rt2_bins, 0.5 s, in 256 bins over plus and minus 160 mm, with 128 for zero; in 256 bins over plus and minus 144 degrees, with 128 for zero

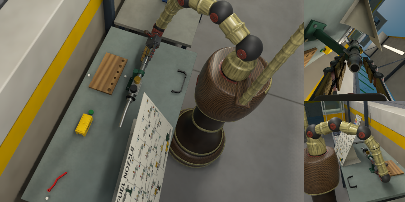R 545 -68 170, 7 100 0, -67 5 74, 46. Base. Camera 406 936 1556, 2 -46 -89, -97 -23 9

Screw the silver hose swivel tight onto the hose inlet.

0 128 128 128 120 72 134 166 128 128 128
